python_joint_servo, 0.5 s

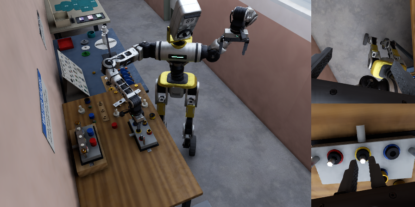R joints 95 41 -110 91 -86 73 -79, 485 -210 949, 0 0 -100, -80 -61 0, 21. L joints 9 144 26 92 -30 111 -156, 274 296 1380, 0 0 -100, 0 -100 0, 110. Torso joints 469. Base. Camera 1439 64 2097, -71 -12 -70, -14 99 -3
right.servo_j([1.665, 0.719, -1.919, 1.588, -1.506, 1.280, -1.375])
right.gripper.move(0.021)
left.servo_j([0.155, 2.505, 0.451, 1.607, -0.517, 1.945, -2.730])
left.gripper.move(0.110)
torso.move(0.469)
base.move(0.000, 0.000, 0.000)

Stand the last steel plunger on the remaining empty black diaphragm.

right.servo_j([1.817, 0.993, -1.951, 1.817, -1.484, 1.373, -1.189])
right.gripper.move(0.034)
left.servo_j([0.155, 2.506, 0.451, 1.605, -0.518, 1.946, -2.731])
